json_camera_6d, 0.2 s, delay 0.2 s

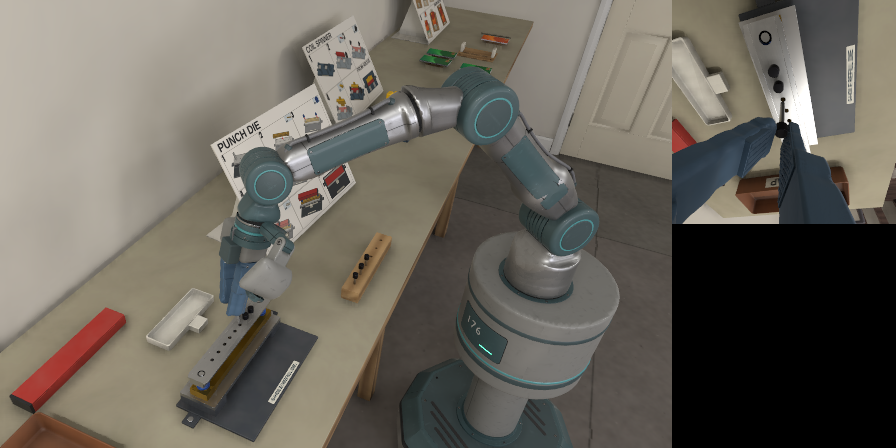R -177 144 931, -27 88 38, 59 46 -66, 10. Base. Camera 820, 6 -80 -60
{"arm": {"position": [-0.177, 0.144, 0.931], "rotation": [0.759, -0.052, 0.649, 0.594, 0.464, -0.657], "gripper": 0.010}, "base": [0.000, 0.000, 0.000]}

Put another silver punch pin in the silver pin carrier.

{"arm": {"position": [-0.177, 0.151, 0.938], "rotation": [0.757, -0.042, 0.652, 0.595, 0.457, -0.662], "gripper": 0.000}, "base": [0.000, 0.000, 0.000]}
